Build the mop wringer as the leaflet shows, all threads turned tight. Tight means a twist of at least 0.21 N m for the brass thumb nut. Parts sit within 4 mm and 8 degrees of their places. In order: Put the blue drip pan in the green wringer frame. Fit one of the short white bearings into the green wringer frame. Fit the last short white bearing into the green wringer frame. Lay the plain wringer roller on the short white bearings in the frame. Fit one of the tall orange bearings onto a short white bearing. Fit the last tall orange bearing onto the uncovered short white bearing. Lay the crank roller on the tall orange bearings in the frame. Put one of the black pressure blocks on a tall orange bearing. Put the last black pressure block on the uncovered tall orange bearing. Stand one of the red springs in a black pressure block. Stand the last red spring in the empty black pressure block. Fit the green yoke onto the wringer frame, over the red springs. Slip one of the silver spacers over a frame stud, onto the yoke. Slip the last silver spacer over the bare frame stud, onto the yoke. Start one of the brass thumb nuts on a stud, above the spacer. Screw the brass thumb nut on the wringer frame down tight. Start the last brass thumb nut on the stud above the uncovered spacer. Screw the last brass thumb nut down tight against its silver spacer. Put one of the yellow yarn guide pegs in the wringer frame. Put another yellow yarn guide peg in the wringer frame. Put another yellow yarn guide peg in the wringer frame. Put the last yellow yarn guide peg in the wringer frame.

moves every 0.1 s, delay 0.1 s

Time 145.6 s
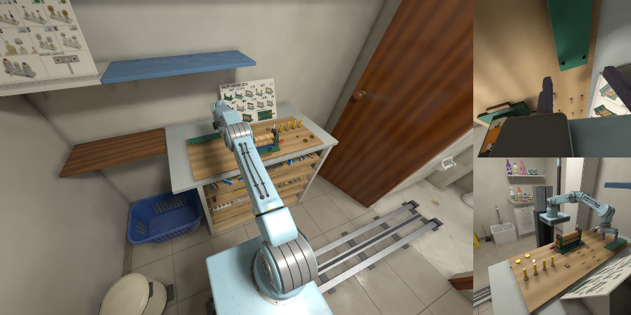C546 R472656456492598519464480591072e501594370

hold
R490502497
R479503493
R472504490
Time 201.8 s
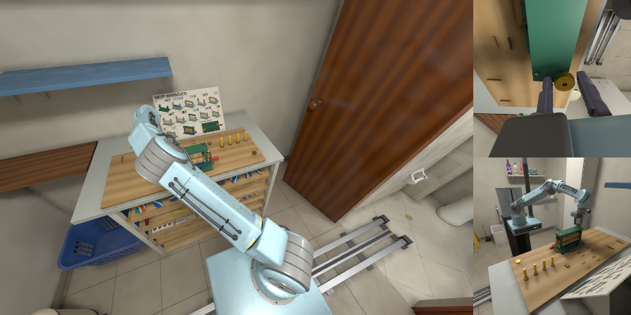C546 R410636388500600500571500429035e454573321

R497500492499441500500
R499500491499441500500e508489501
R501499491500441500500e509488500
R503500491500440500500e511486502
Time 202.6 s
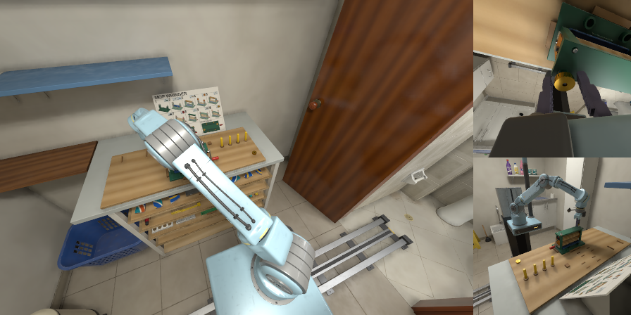C546 R411636382500600500555500583035e464563324

R508500498499443500500
R508500500499443500500
R507500503500444500500
R506500506500445500500
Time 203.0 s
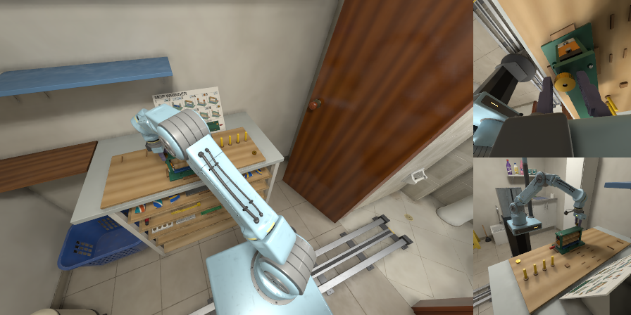C546 R414636381500600500473500596035e470559328

R502500505499469501484
R498500501500509501500
R495500498500540500500e488502489
R494500498500553499500
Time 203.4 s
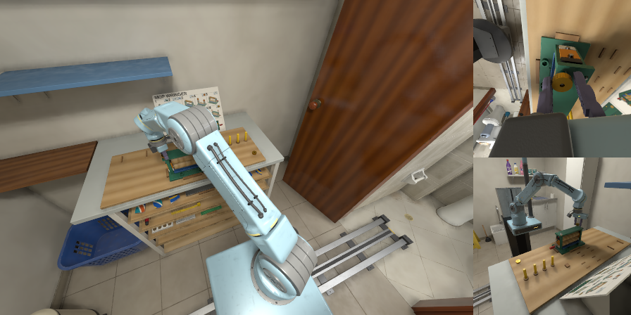C546 R415636382500600500439500579028e473559332

R493500499501557500500
R493500500501558500500
R494500502501557500490
R495500503500557500500
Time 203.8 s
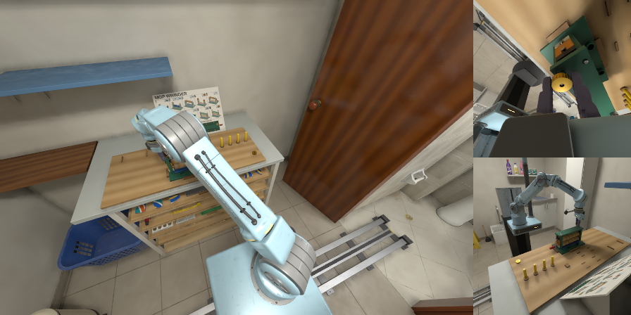C546 R412636382500600500516500599027e467561327

R495500504500557500500
R496500505501557499500
R498499506501558499500e485513492
R499499506501558500500e486512492
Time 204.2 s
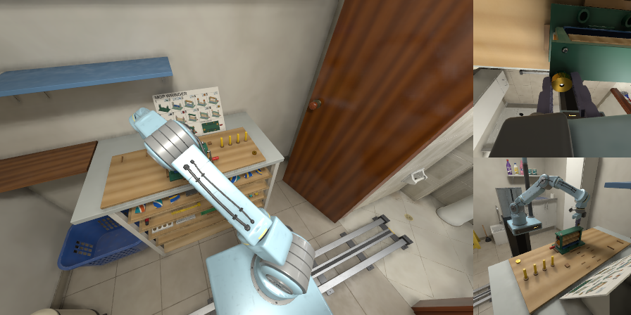C546 R410636383500600500585500553027e461565323

R500499507501559500500
R502499507500560500500
R503499506500559500500
R505499505501559499500
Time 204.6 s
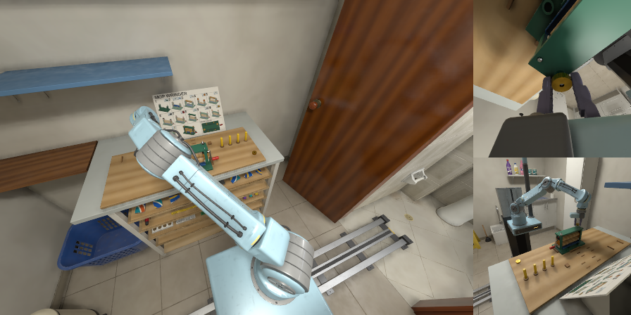C546 R410636386499600500595500467027e456570321

R506499504501560499500
R507499503500561500500
R507499501500559500500e489510491
R507499500501560500500e488511488
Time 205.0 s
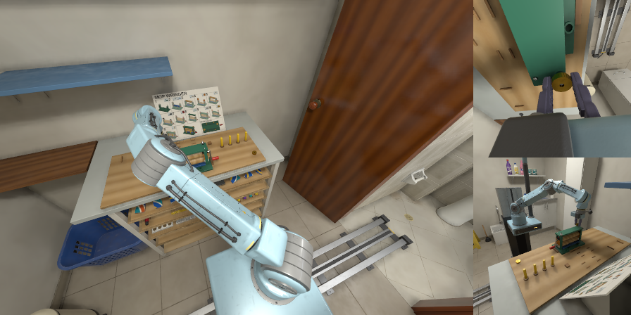C546 R412636388500600500534500406027e453574318

R507499498501559500500e489510488
R506498497501560500500e489511488
R506498496500560500500e489513487
R504498495501559500500
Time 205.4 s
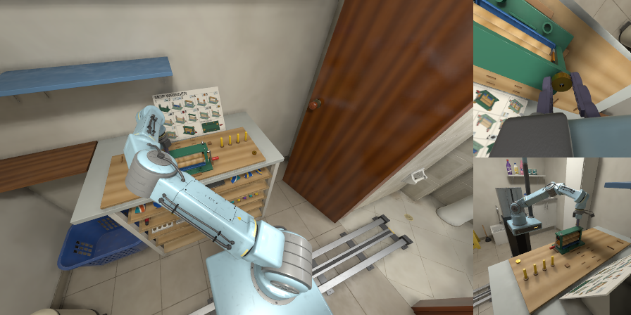C546 R415637388500600500447500415027e447579313

R503498495501554500500
R502499496501533500500
R501499499500511500490
R500499500500501500490
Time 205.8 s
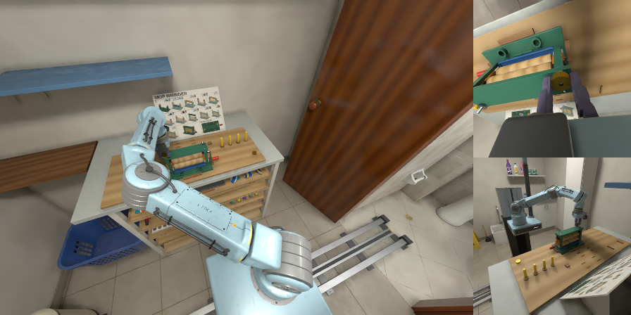C546 R416636386500600500404500471025e444584309

R500499500500499500490
hold
R500499500500500500500
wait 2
R501499503500480500510
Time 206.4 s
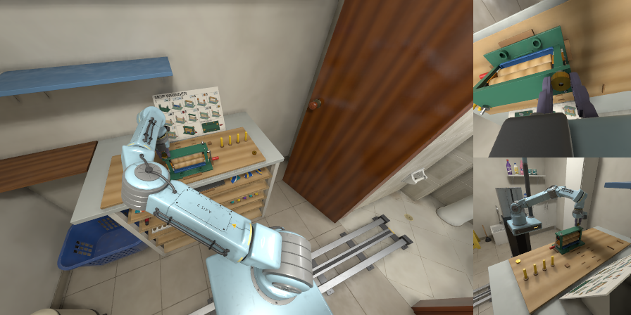C546 R416636386500600500404500472025e443585309

R502500506500459500500
R499500507500448500500
R494500506499443500500
R493500505499441500500
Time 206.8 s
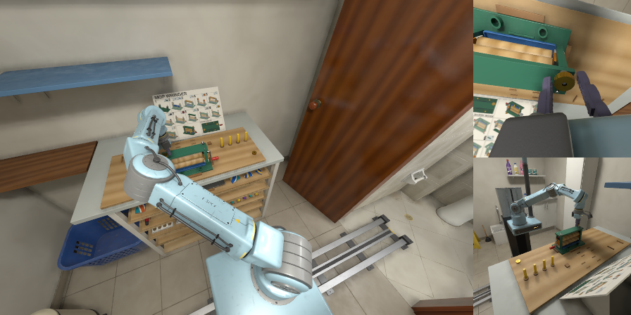C546 R415636388500600500438500422035e447580313

R493500503500441500500e508493512
R491500500500440500500
R490501498499441500500
R492500498499441500500
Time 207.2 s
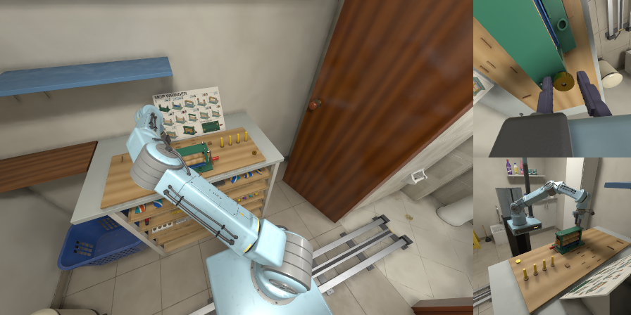C546 R412636389500600500522500402035e451576318

R493500496500440500500
R494500493500441500500
R495500492500440499500
R497500492499440499500
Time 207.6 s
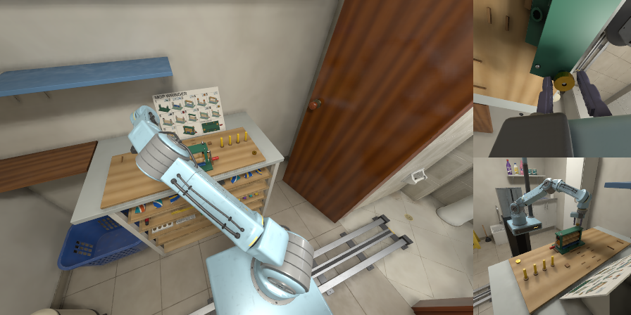C546 R409636387500600500590500456035e455572321

R499500491499441500500e508489501
R502500491499440500500
R503501491500441500500
R504500493500443500500
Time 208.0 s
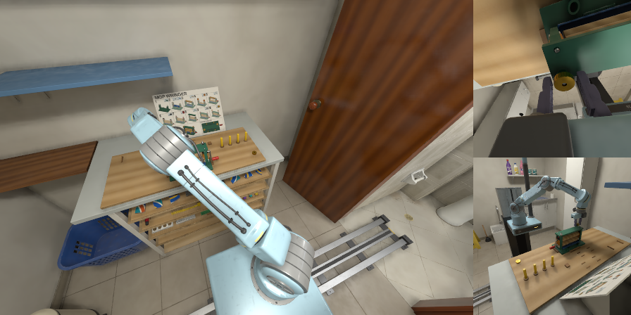C546 R409636383500600500590500543035e459567322

R506500494499443500500
R507500495499442500500
R508500497499442500500
R509499498500443500500
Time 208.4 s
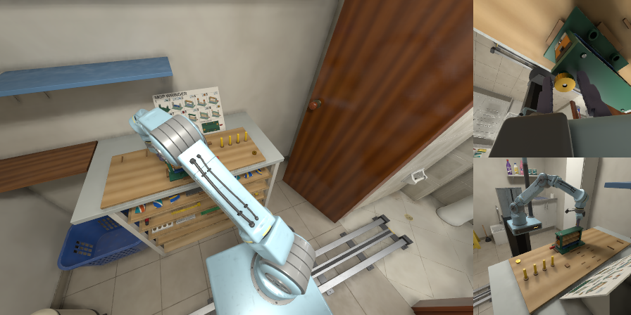C546 R412636381500600500526500596035e465562325

R509500500500443501500e514492508
R507500503499445500500
R505500506499445500500
R502500505500468500484
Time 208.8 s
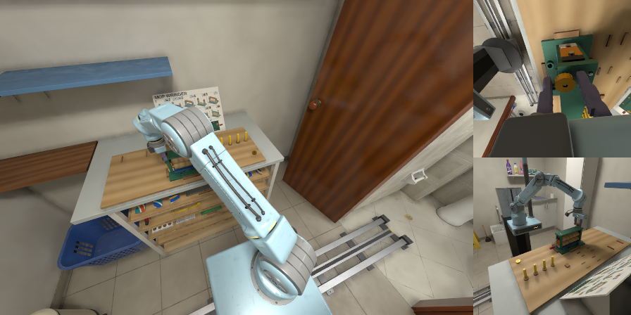C546 R415636381500600500446500584035e471559329

R499500501500509500500
R494500498500540500500
R494501498501553500500
R494501499501557500500
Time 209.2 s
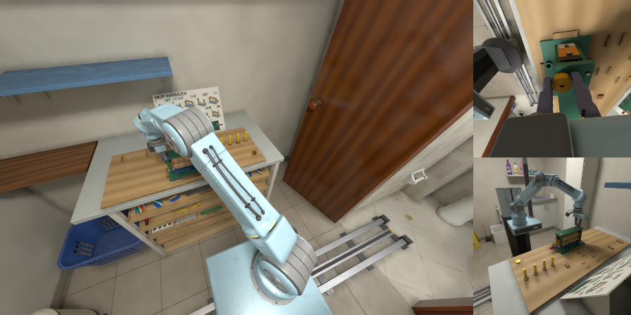C546 R414636382500600500463500593027e471559330

R494500500500557500500
R494500502500557500490
R495500503501558500500e483509489
R496500504501557499500
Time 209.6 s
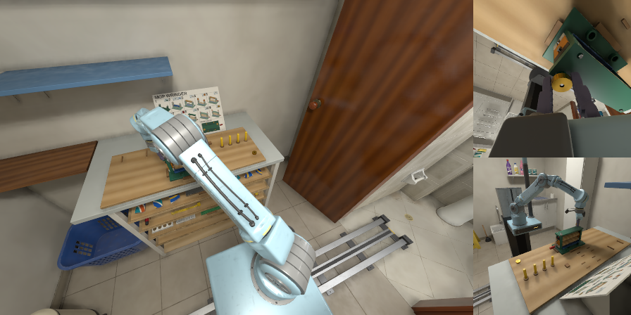C546 R411636382499600500547501588027e466562326

R497500505501556499500
R498500506501558500500
R499500506501559500500
R500500506500559500500
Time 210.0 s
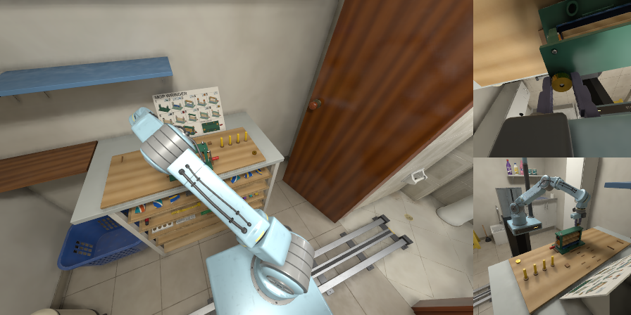C546 R410636384500600500597500523027e460566322

R502500506500560500500
R503500506500560500500
R504500505500560499500e488513493
R505500504501560499500e488512491
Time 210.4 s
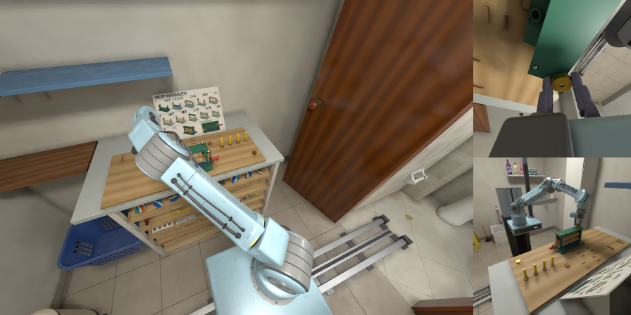C546 R410636387499600500579500439027e456571321

R506499503501560500500e489510491
R507499501500559500500
R507499500501560500500
R506499499501560500500
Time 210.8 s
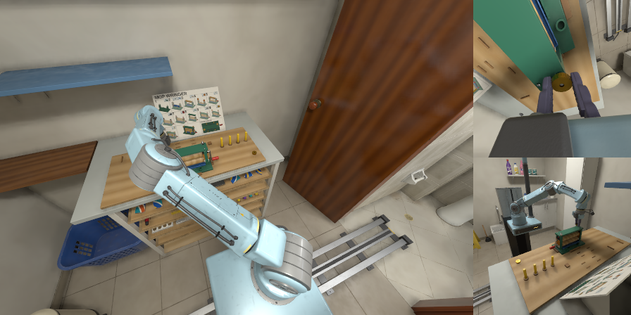C546 R413637388500600500501500400027e451576317

R506499497501560500500
R505499496501560500500
R504499495501559500500
R503499495501554500500e488516488
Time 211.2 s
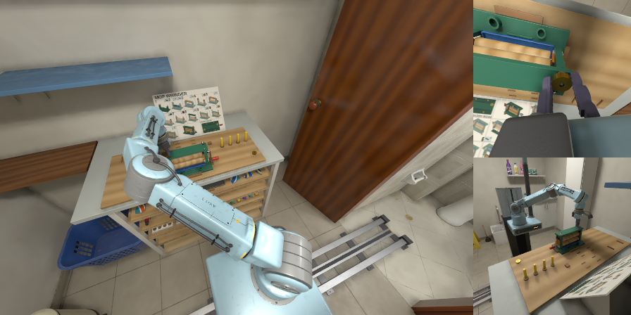C546 R415637387500600500422500437027e446580312

R501499497501532500500
R501499499500511500493
R500499500500501500500
hold
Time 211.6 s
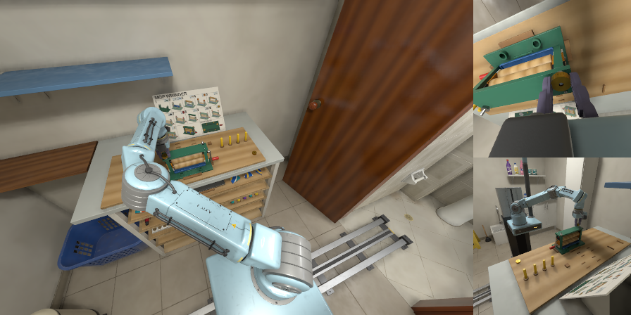C546 R416637386500600500404500472025e443585309

R500499500500500500490
hold
hold
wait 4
R501499503500480500510
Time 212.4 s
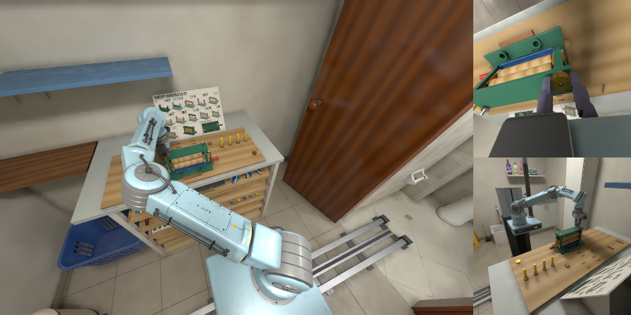C546 R416637386500600500404500472025e443585309

R501499506500459500500
R499499507500448500500
R495500506499443500500
R493500505499441500500
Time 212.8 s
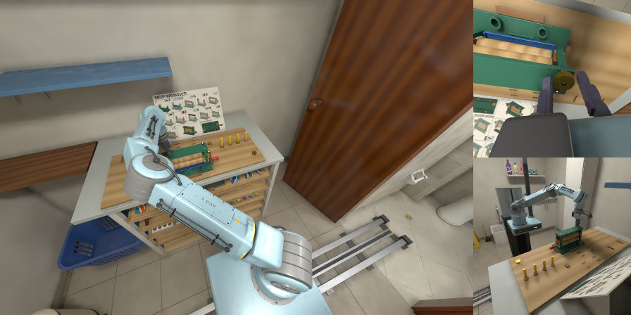C546 R415636388500600500437500422035e446580312

R492501504500440500500e509494512
R490500500500440500500
R491501498499440500500
R492500497499440500500
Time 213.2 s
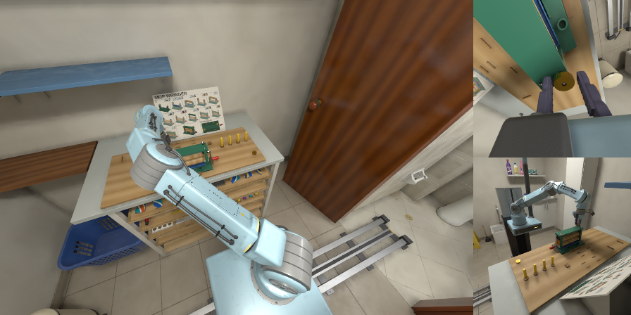C546 R412636389500600500522500402035e451576318

R493500496500441500500
R493500493500440500500
R496500492499441500500
R498500492499442500500
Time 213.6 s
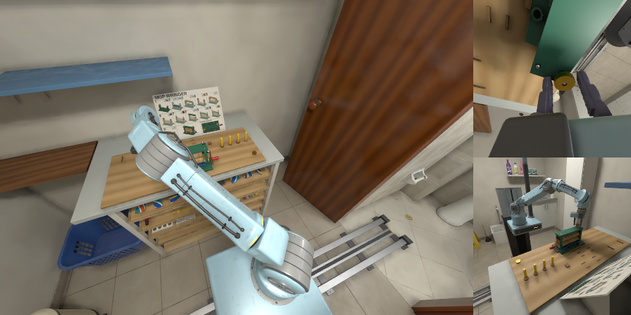C546 R409636387500600500590500456035e455572321

R499500491500440500500e507489501
R501500491500440500500
R502501491500441500500
R505500493500442500500
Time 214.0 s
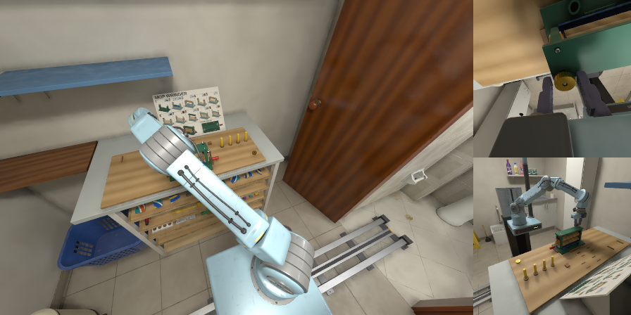C546 R409636383500600500590500543035e459567322

R506499494500444500500
R507500495499444500500
R508500497499443500500
R509500499500442500500
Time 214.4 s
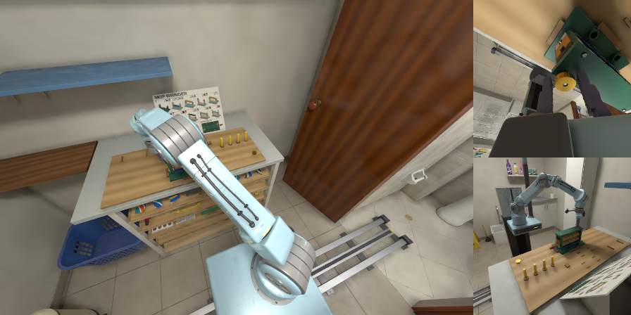C546 R412636381500600500526500597035e466561325

R508500500500444500500e512493508
R507500503500444500500e511497510
R505500506499445500500e511500513
R503500505499468500484
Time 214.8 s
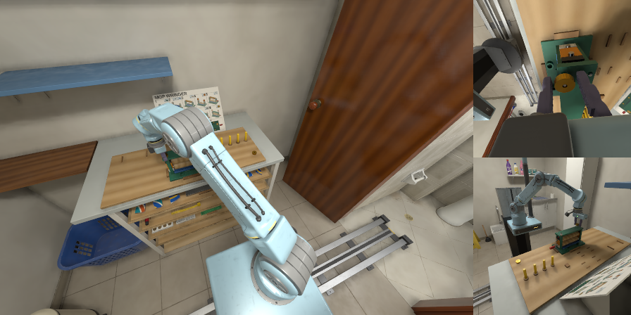C546 R415636381500600500445500583035e471558329

R498500501500510500500
R495500498501540500500
R493500498501553500500
R493500499501557500500
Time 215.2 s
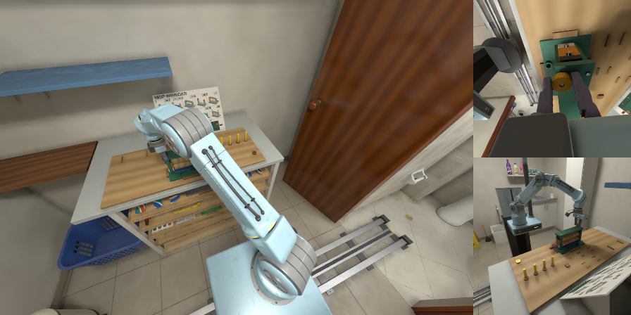C546 R414636382500600500463500593027e471559330

R493500500501557500500
R493500502501558500490
R494500503501557500500
R495500504501556500500
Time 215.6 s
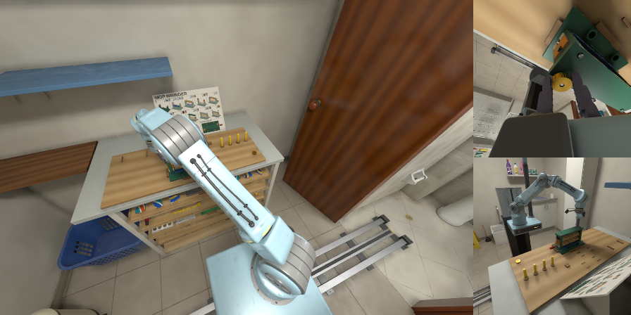C546 R411636382500600500547500588027e465562326

R496500505501557500500
R497500506501557499500e485513492
R499500506501558499500e485513492
R500499507501559500500e487513493
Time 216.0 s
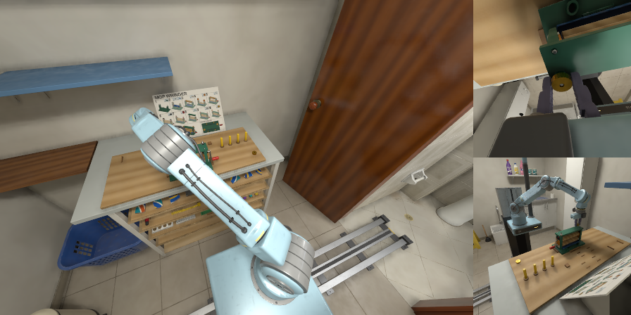C546 R410637384500600500597500523027e460566323

R502499506501560500500e489511495
R503499506500559500500e490511495
R504499505500559500500e490510495
R505499504501559500500e491509494
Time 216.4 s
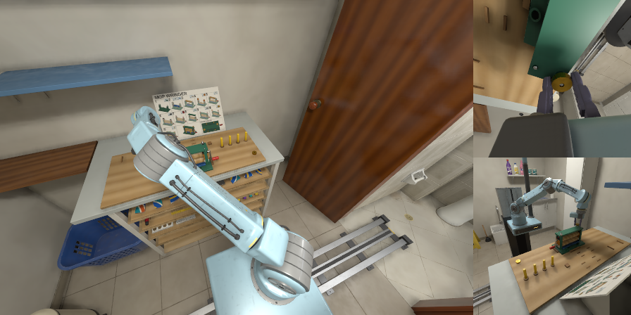C546 R410637387499600500579500438027e455572320

R506499503501559500500e491509493
R507499501500560500500e490510492
R507499500500560500500
R507499498501560500500
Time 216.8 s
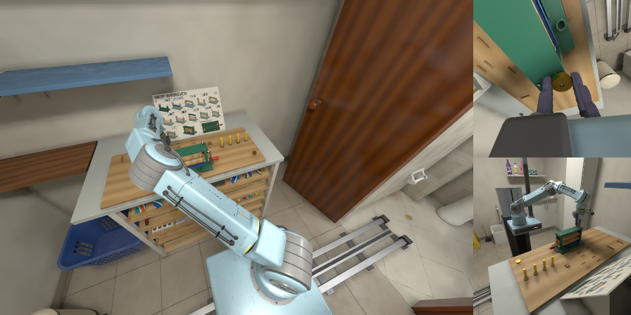C546 R413637388500600500500500400027e451576317

R506499497501559500500
R505498496501560500500
R504498495500560500500
R503498495500553500500
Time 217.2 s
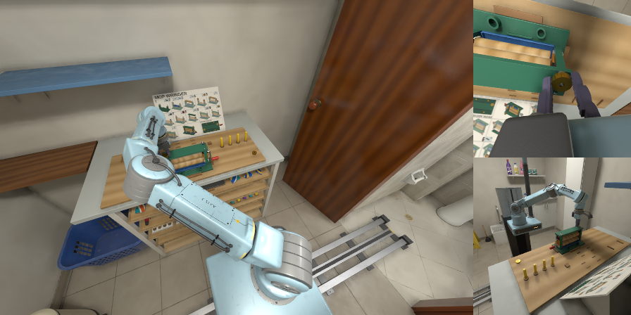C546 R415637387500600500422500437027e446580312

R501498496501532500500
R500498499501512500500
hold
hold
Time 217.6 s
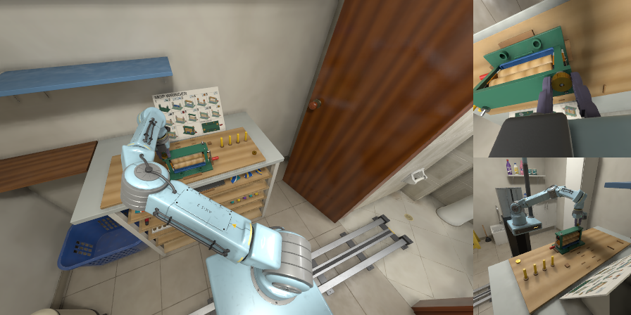C546 R416637386500600500404500473027e443584309

R501498503500481500510e503496504
R501498506500463500508
R499499507499453500500
R496501506499449500500
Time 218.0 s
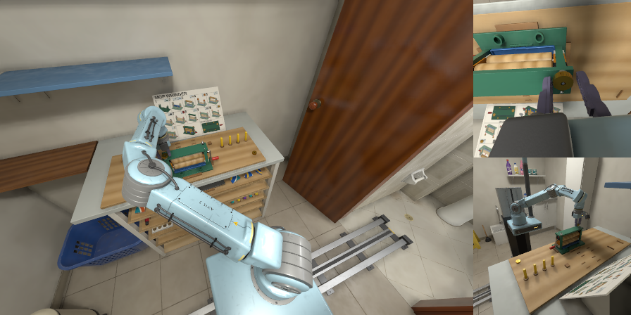C546 R416636387500600500419500441035e445582311

R494501505500447500500
R493500503500447500500
R493500502499448500500
R493501500499448500500e507495509
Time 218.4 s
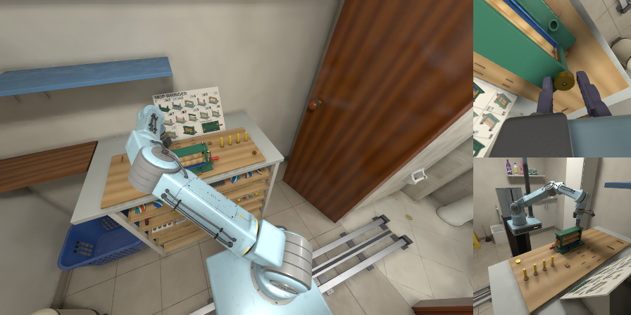C546 R413636389500600500485500401035e450577316

R493500498500448500500
R492500497500447499500
R493500496500447500500
R495500495499447500500
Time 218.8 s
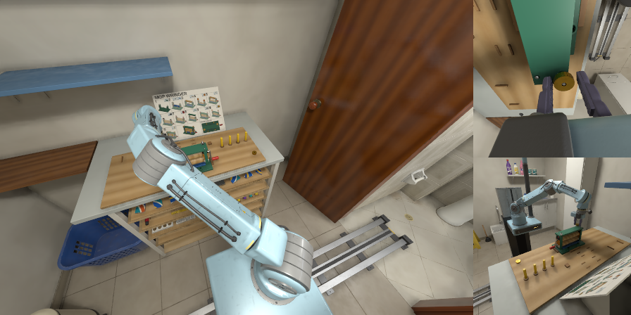C546 R410637388500600500560500420035e453574320

R498500493499448500500
R499500493500451500484
R500500495500469500500
R500500498500489500500
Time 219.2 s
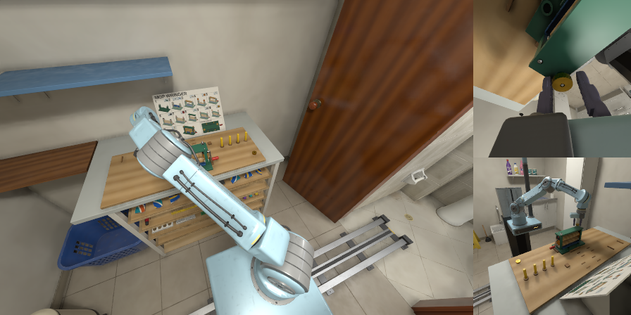C546 R409636385500600500598501481032e457570321

hold
R500501500500502500500
R501501502500514500500
R501501503500528500490
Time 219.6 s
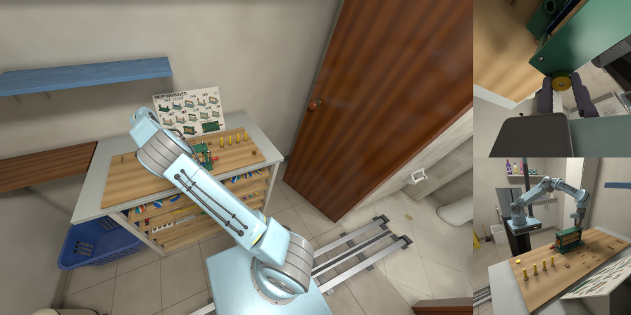C546 R410636385499600500598501482026e457569321

R502501504500536500500e491509495
R503501504500540500500
R504500504500542499500
R504500503500540499500
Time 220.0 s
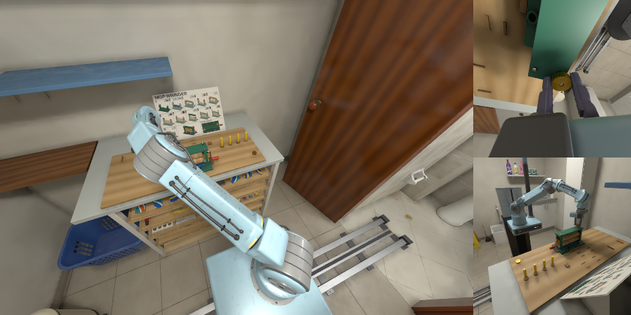C546 R410637387499600500575500434026e455572320

R503500502501525500500
R501500501500509500500
R501500500500502500500
hold
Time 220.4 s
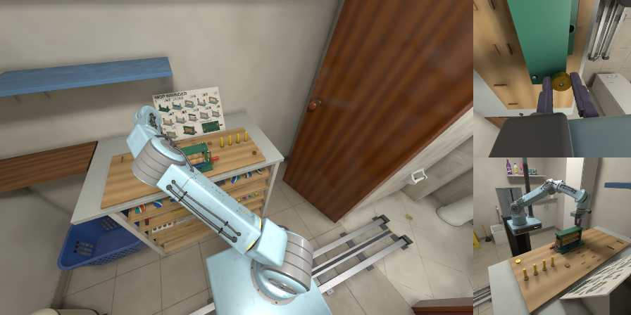C546 R411637388500600500552500415026e453574319

hold
R502500501500514500500
R503500502500528500500
R504500501500537500500
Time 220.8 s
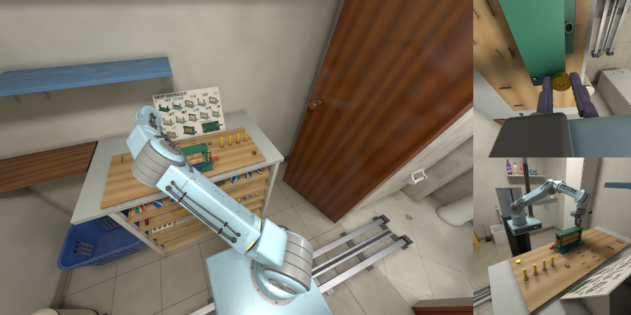C546 R412637388500600500539500408026e453574319

R505500501501540500500
R505500500501541500500
R505500500500539500500
R503500500500524499500
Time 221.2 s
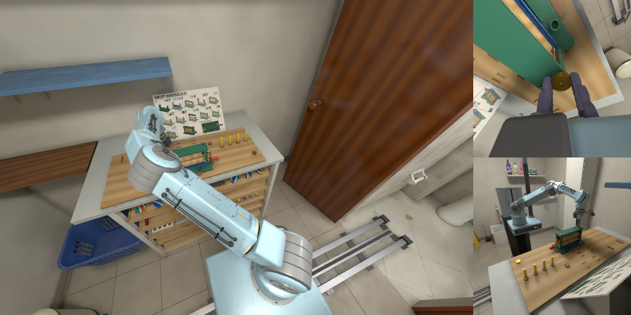C546 R413637388499600500482500402026e450576316

R501499500500509499500
hold
hold
R502499500501515500500
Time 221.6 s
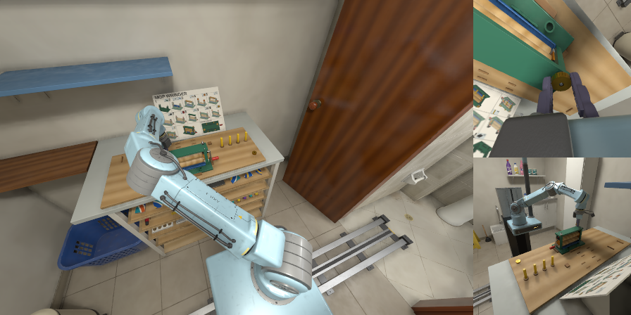C546 R414637388500600500468500405026e449578315

R504499499501531500500e492508492
R504499498501541500500e490512490
R504499497500544500500
R503499496500546500500
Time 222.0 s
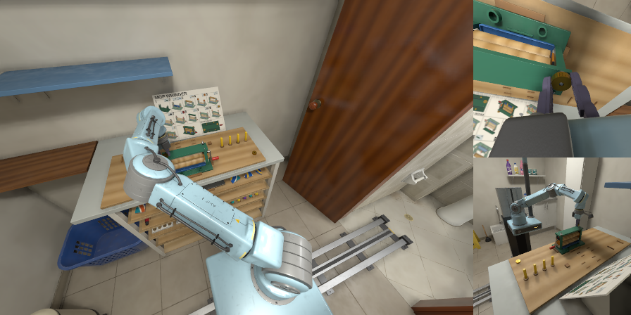C546 R415637387500600500429500430027e446580313

R502500495501543500490
R501500496501527500500
R500500499500510500500
R500500500500502500500
